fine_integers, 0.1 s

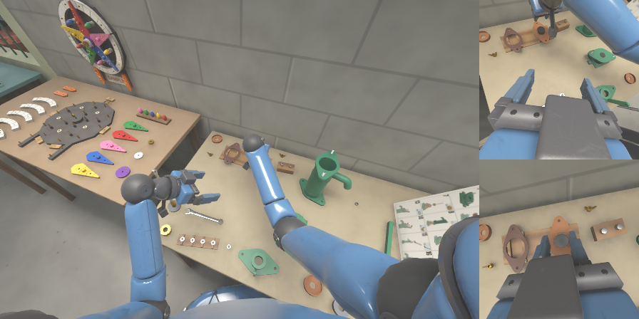R 699 -175 108, 54 -29 -79, -47 -88 0, 40. L 457 58 227, 36 -68 -64, -88 -47 0, 94. Base. Camera 106 -9 786, 63 -7 -78, -11 -99 0
69862,-17461,10759,27482,-6916,9436,3970,45727,5849,22728,21455,-12942,10021,9400,0,0,0

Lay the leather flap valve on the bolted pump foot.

69881,-17459,10623,27484,-6915,9430,5570,45750,5850,22650,21458,-12942,10011,9400,10,3,0
